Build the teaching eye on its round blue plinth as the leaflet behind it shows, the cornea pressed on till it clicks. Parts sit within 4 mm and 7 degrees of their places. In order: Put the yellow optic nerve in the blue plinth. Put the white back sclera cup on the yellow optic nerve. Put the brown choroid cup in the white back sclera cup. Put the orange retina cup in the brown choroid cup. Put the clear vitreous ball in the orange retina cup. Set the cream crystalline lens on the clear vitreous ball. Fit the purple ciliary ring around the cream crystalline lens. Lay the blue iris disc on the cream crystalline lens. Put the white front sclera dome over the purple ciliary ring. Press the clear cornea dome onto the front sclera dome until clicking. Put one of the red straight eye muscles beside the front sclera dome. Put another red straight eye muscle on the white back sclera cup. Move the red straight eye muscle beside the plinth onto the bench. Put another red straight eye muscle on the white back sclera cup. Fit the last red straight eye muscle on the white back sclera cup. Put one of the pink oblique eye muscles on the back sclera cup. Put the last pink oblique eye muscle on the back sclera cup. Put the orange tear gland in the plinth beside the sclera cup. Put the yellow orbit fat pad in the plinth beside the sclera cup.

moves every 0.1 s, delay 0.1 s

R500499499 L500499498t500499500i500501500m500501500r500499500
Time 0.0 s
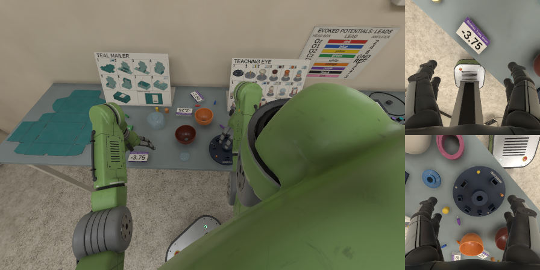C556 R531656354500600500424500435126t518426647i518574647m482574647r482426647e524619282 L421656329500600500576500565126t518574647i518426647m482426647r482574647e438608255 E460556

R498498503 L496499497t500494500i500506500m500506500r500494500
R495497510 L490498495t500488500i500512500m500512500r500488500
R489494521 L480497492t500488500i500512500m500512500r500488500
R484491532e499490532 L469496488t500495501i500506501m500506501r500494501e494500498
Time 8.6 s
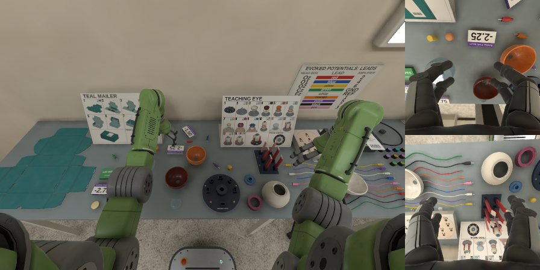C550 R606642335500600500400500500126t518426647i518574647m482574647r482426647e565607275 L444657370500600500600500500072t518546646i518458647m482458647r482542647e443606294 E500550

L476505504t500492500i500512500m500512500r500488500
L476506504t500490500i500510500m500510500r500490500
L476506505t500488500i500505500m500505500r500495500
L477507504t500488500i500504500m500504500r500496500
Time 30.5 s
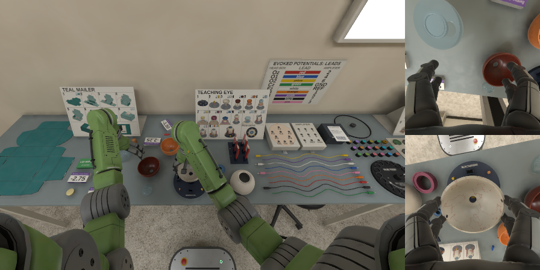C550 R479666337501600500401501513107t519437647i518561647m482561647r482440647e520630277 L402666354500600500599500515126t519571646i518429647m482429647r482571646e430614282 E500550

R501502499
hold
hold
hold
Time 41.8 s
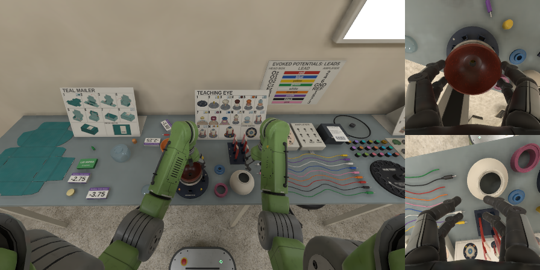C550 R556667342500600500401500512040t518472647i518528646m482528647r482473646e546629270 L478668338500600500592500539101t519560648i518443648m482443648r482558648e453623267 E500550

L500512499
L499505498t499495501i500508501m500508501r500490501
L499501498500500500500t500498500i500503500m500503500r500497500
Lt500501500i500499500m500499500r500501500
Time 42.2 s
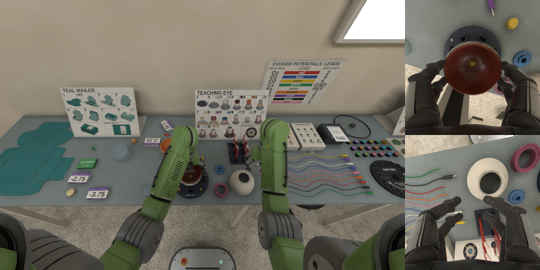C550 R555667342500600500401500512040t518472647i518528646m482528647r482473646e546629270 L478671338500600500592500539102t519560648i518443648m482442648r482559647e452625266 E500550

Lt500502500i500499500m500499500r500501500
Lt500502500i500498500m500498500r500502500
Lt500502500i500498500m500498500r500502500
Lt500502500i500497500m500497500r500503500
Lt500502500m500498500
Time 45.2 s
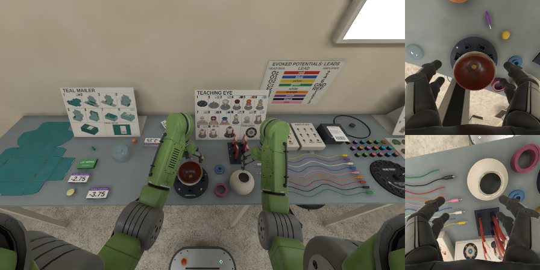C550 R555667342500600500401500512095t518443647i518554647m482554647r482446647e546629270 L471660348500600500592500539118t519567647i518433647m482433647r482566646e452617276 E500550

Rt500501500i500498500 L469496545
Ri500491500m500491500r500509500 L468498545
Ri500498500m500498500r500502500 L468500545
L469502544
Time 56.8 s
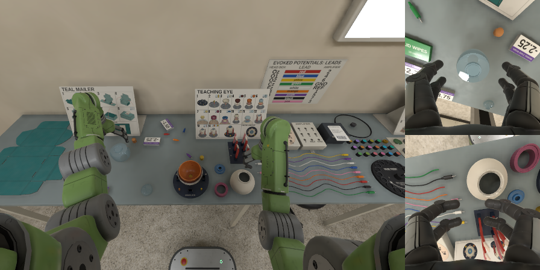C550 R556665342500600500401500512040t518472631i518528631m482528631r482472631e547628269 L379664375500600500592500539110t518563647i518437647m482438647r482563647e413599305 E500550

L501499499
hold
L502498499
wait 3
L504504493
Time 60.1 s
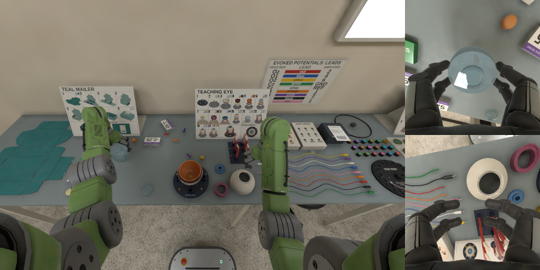C550 R556665342500600500401500512040t518472631i518528631m482528631r482472631e547628269 L381678371500600500592500539083t518550647i518451647m482451647r482548647e415607302 E500550

R521499495 L507473497
R526499494501500500500 L514465495
R523500494 L525463492
R517500495 L534463491
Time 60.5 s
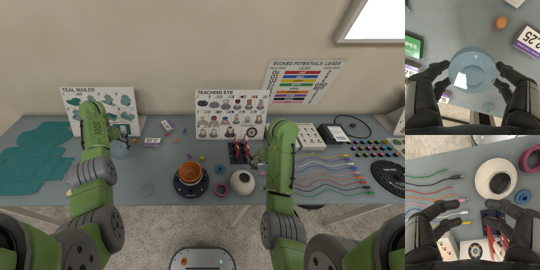C550 R565666340500600500401500512040t518472631i518528631m482528631r482472631e550628268 L385667370500600501592500539083t518550647i518451647m482452647r482548647e419606299 E500550

R509500497 L540468489
R503499499 L543474488
L546482487
R500499499 L548487487499499499500
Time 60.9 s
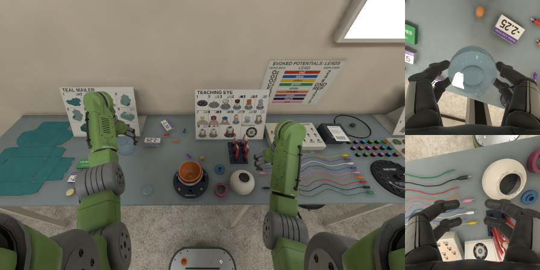C550 R568666340500600501401500512040t518472631i518528631m482528631r482472631e550628268 L400656367499600501592500539083t518550647i518451647m482452647r482548647e426606294 E500550

L549491487
L549493487
L549494486
L549494487
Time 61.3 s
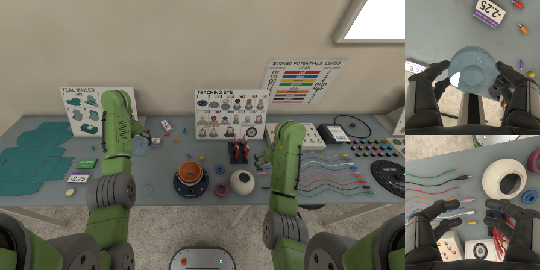C550 R568666340500600500401500512040t518472631i518528631m482528631r482472631e550628268 L423651361500600501592500539083t518550647i518451647m482452647r482548647e437608286 E500550

L546495488
L540496489
L529497491
L518497494
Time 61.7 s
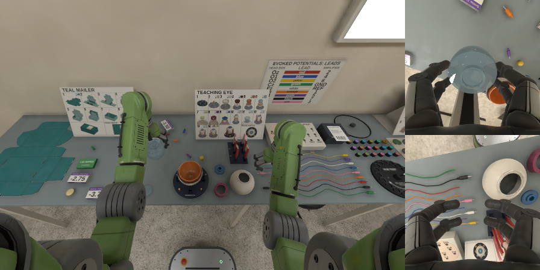C550 R568666340500600500401500512040t518472631i518528631m482528631r482472631e549628268 L440650357500600501592500539083t518550647i518451647m482452647r482548647e443608282 E500550

L509499496
hold
hold
hold
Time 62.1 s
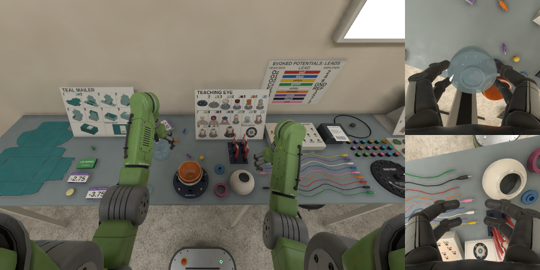C550 R568666340500600501401500512040t518472631i518528631m482528631r482472631e549628268 L445649356500600500592500539083t518550647i518451647m482452647r482548647e444608281 E500550

hold
hold
L499498499
hold
L499499499
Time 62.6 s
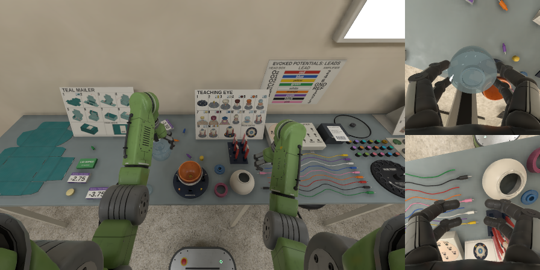C550 R568666340500600501401500512040t518472631i518528631m482528631r482472631e549628268 L445649356500600500592500539083t518550647i518451647m482452647r482548647e444608281 E500550

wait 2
B499501500
B493507500
B484516500
B477522499
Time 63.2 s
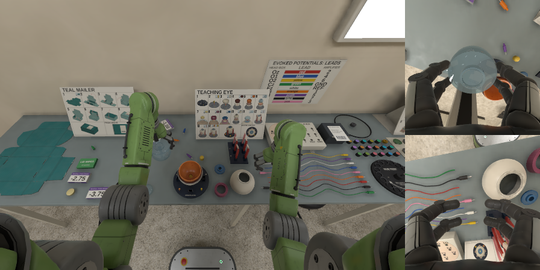C550 R567667339499600500401499512040t518472631i518528631m482528631r482472631e547628265 L444649355500600500592500539083t518550647i518451647m482452647r482548647e441608278 E500550

B477522499
B485514500
hold
hold
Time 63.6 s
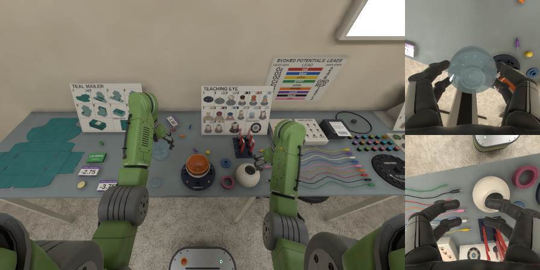C550 R569665341501600502401501512040t518472631i518528631m482528631r482472631e553629272 L446649357501600501592499539083t518550647i518451647m482452647r482548647e448609285 E500550

hold
hold
hold
hold
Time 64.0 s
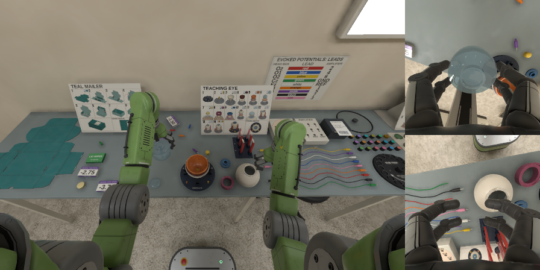C551 R567667339499600500401499512040t518472631i518528631m482528631r482472631e547628266 L444650355500600499592501539083t518550647i518451647m482452647r482548647e442608279 E500550

hold
hold
hold
L504500502
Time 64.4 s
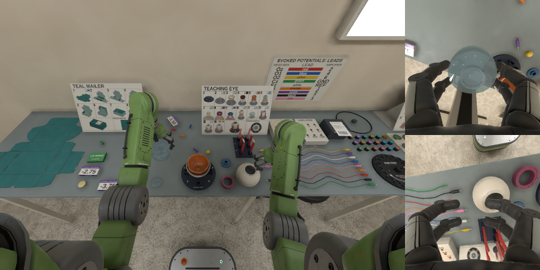C550 R568666340500600501401500512040t518472631i518528631m482528631r482472631e551628270 L445649356500600500592500539083t518550647i518451647m482452647r482548647e445608283 E500550

L509498499
R500499498 L516495495
L528492491
L540490489
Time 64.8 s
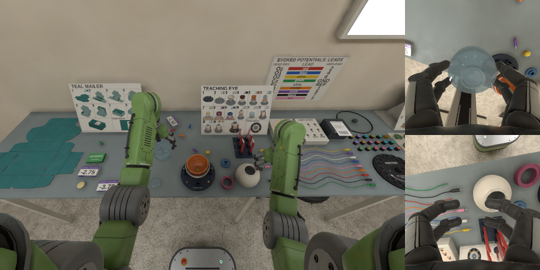C550 R567666339500600500401500512040t518472631i518528631m482528631r482472631e549628268 L449648354500600500592500539083t518550647i518451647m482452647r482548647e446608279 E500550

L548489490
L552490491
L553492491
L550495490499500500500
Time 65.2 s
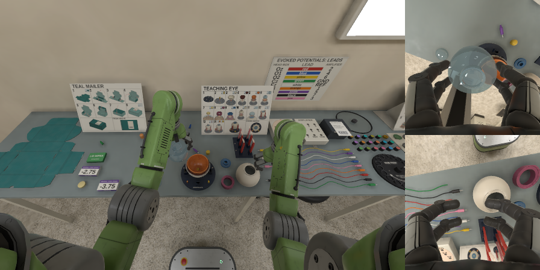C550 R568666340500600501401500512040t518472631i518528631m482528631r482472631e549628269 L471644351500600500592500539083t518550647i518451647m482452647r482548647e454606280 E500550

L541500491
L529506493e511501500
L516509495e505502498
L506510496e501504498
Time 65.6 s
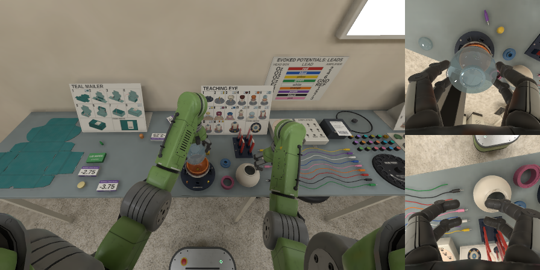C550 R567667340500600500401500512040t518472631i518528631m482528631r482472631e549628268 L486645348499600500592501540083t518550647i518451647m482452647r482548647e459606280 E500550

L501507498e500504499
L500503500e500502500
L499500500
hold
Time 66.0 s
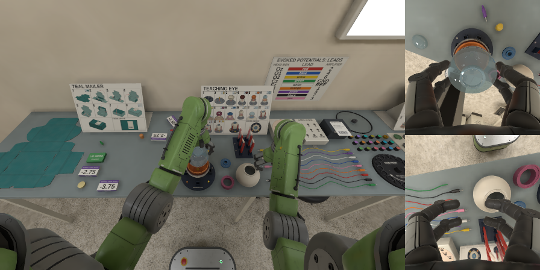C550 R568666340500600501401500512040t518472631i518528631m482528631r482472631e549628268 L488649348500600499592501539083t518550647i518451647m482452647r482548647e460607280 E500550

hold
hold
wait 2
L498499498
hold
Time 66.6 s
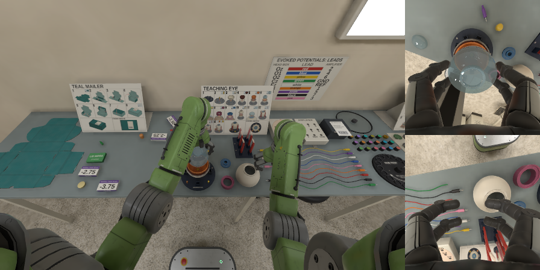C550 R567666340500600501401500512040t518472631i518528631m482528631r482472631e549628268 L488649348500600499592501539083t518550647i518451647m482452647r482548647e459607279 E500550

hold
hold
L499504498
L498510497
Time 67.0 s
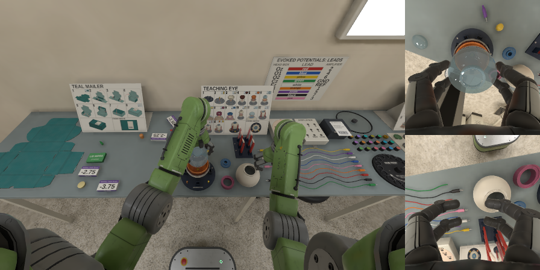C550 R567666340500600501401500512040t518472631i518528631m482528631r482472631e549628268 L488650348500600499592500539083t518550647i518451647m482452647r482548647e459608279 E500550

L498517497
L498521498
L498524498
L499523499
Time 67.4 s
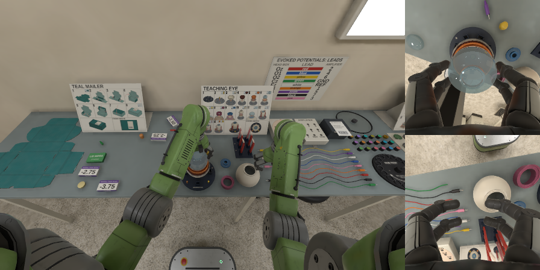C550 R567666340500600501401500512040t518472631i518528631m482528631r482472631e549628268 L487659347500600499592501539083t518550647i518451647m482452647r482548647e459613278 E500550

L499520499
L499515499
L499509498
L499503498t500494500i500510500m500510500r500489500
